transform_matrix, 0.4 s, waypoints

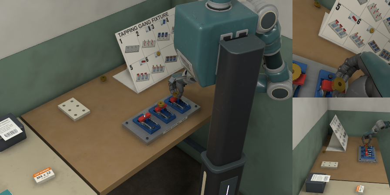R 335 -28 82, 6 1 -100, 100 6 6, 22, tips 15 30 123, 24 67 125, 6 67 125, -10 42 56, -22 42 51. Base. Camera -883 628 1159, 72 -30 -62, -39 -92 0
matrix: -0.058 0.997 0.060 0.335 0.998 0.057 0.015 -0.028 0.011 0.060 -0.998 0.082; gripper: 0.022; thumb: 0.015 0.030 0.123; index: 0.024 0.067 0.125; middle: 0.006 0.067 0.125; ring: -0.010 0.042 0.056; little: -0.022 0.042 0.051
base: 0.000 0.000 0.000

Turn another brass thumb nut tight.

matrix: 0.775 0.630 0.050 0.338 0.632 -0.774 -0.041 -0.028 0.013 0.063 -0.998 0.083; gripper: 0.007; thumb: 0.016 0.046 0.119; index: 0.023 0.058 0.122; middle: 0.006 0.059 0.122; little: -0.021 0.041 0.052
